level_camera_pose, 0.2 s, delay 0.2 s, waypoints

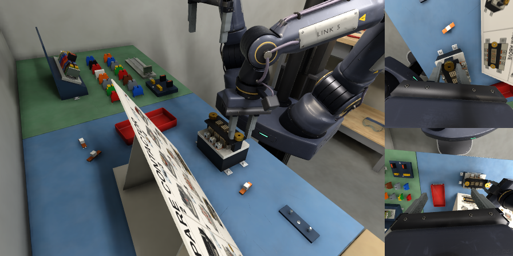R 48 164 646, 0 100 0, 67 0 -74, 110. L 141 360 450, 0 100 0, -99 0 -13, 34. Camera 479, 3 61 79, 100 -5 0
R512541412500600500567500426110 L535590363500600500401500487034

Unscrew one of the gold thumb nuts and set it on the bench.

L535590363500600500431500573020
